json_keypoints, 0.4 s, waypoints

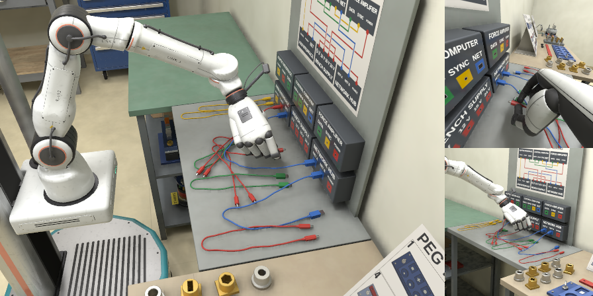R 705 -107 55, 47 -3 -88, -4 -100 1, 0, tips 25 53 154, 26 78 156, 9 64 88, -14 61 79, -31 60 72. Base. Camera 428 -953 775, 11 78 -62, 99 -16 -3
{"arm": {"points": [649.0, -103.5, 161.0, 705.4, -97.0, 54.8, 704.6, -116.9, 55.0], "thumb": [24.7, 53.2, 154.3], "index": [26.0, 78.5, 156.2], "middle": [9.4, 63.9, 88.0], "ring": [-14.5, 61.5, 79.0], "little": [-31.4, 60.0, 71.6]}, "base": [0.0, 0.0, 0.000]}

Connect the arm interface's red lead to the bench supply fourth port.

{"arm": {"points": [670.6, -106.4, 158.7, 726.3, -97.5, 52.2, 726.2, -117.7, 52.4], "thumb": [26.8, 73.4, 143.4], "index": [29.8, 59.6, 144.3], "middle": [9.4, 63.9, 88.1], "ring": [-14.7, 61.9, 78.9], "little": [-31.2, 60.0, 71.2]}}
